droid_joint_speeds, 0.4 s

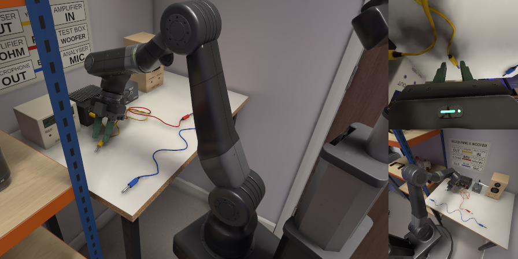R joints -15 31 79 28 75 -105, 510 168 31, -17 43 -89, -93 -37 0, 33. Torso joints 307. Camera -209 439 573, 59 -57 -56, -66 -75 7

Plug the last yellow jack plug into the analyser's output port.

[-0.01, 0.04, 0.05, 0.02, -0.09, 0.00, 0.70, 0.000]
